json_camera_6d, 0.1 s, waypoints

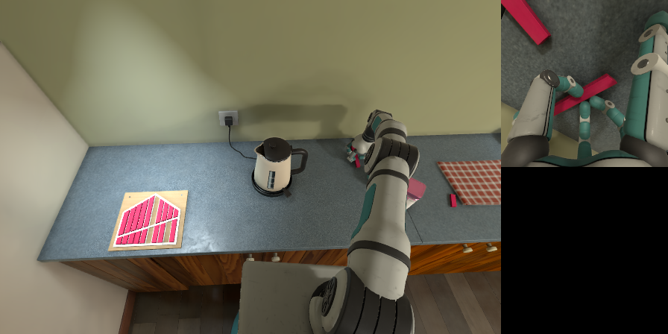R 500 -42 1132, 0 55 83, -100 -6 3, 17, tips 0 -17 133, 110 -36 132, 9 13 133, -9 14 132, -110 -36 132. Base. Camera 905, 0 -59 -81
{"arm": {"position": [0.500, -0.042, 1.132], "rotation": [-0.066, 0.831, -0.553, -0.998, -0.056, 0.035], "gripper": 0.017, "thumb": [0.000, -0.017, 0.133], "index": [0.110, -0.036, 0.132], "middle": [0.009, 0.013, 0.133], "ring": [-0.009, 0.014, 0.132], "little": [-0.110, -0.036, 0.132]}, "base": [0.000, 0.000, 0.000]}

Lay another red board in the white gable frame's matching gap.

{"arm": {"position": [0.483, -0.046, 1.093], "rotation": [-0.057, 0.832, -0.551, -0.998, -0.049, 0.030], "gripper": 0.015, "thumb": [0.000, -0.016, 0.132], "index": [0.109, -0.035, 0.132], "middle": [0.008, 0.012, 0.132], "ring": [-0.009, 0.013, 0.132], "little": [-0.107, -0.034, 0.134]}, "base": [0.000, 0.000, 0.000]}
